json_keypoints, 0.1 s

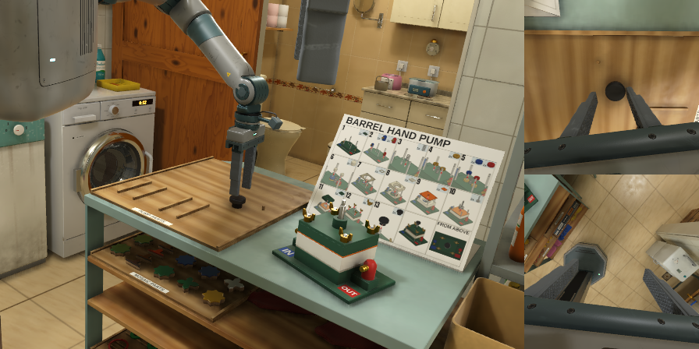R 435 -289 497, 0 0 -100, 0 -100 0, 128. L 347 562 62, 0 0 -100, -39 -92 0, 58. Camera 411 -687 530, -1 95 -32, 99 5 11
{"right": {"points": [435.2, -288.7, 616.6, 435.1, -214.6, 496.6, 435.0, -362.6, 496.5]}, "left": {"points": [347.1, 562.1, 181.9, 332.2, 526.7, 61.8, 362.6, 598.0, 62.0]}}

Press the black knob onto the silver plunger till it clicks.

{"right": {"points": [435.3, -288.9, 616.5, 435.1, -214.6, 496.7, 435.0, -362.6, 496.4]}, "left": {"points": [343.1, 557.1, 174.1, 328.4, 521.6, 54.1, 358.2, 593.2, 54.2]}}
